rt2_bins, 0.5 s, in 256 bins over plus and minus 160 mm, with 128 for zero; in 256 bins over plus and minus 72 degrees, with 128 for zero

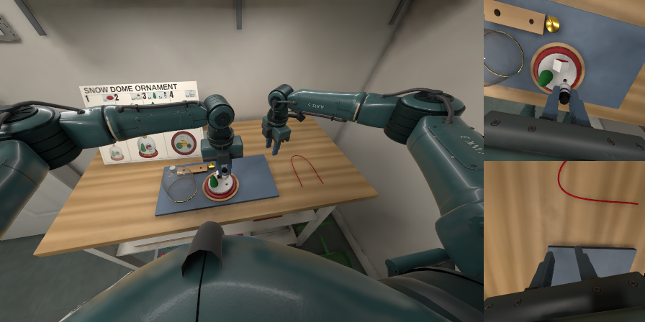R 549 -210 78, 1 0 -100, -97 -26 -1, 36. L 443 -16 108, -1 1 -100, 0 -100 -1, 17. Base. Camera 108 -14 508, 67 -12 -73, -17 -99 0

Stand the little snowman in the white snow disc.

0 128 128 128 128 128 128 172 127 127 118 128 128 128 254 128 128 128
